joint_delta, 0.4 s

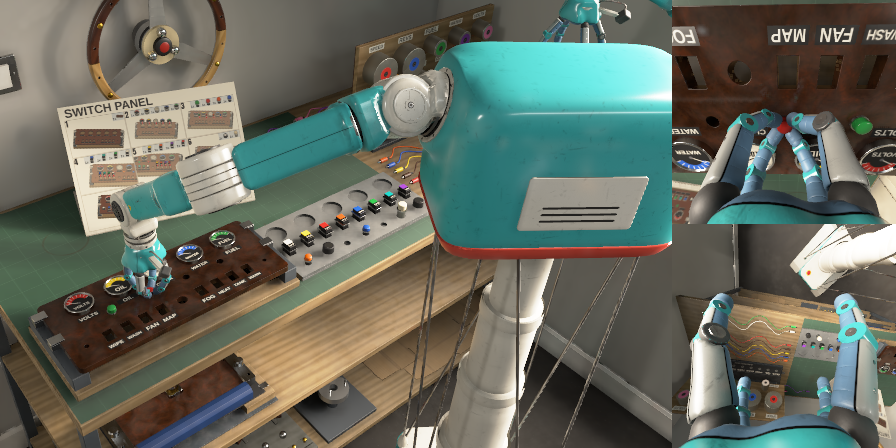R joints 80 47 -46 111 99 -113 -8, 386 -160 474, 0 0 -100, 0 100 0, 126, tips 0 -73 123, 72 0 123, 0 72 123, -72 0 123. L joints -34 72 -2 70 91 -54 -47, 100 726 80, -1 -3 -100, -98 18 0, 9, tips 0 13 122, 12 0 122, 0 -10 122, -11 0 122. Torso joints 679. Base. Camera -996 509 1111, 78 -11 -62, -9 -99 6

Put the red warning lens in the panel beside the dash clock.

R499501501501500500500500 L495505503507502497504491t500479486i470500476m499531475r530500477 B500500500
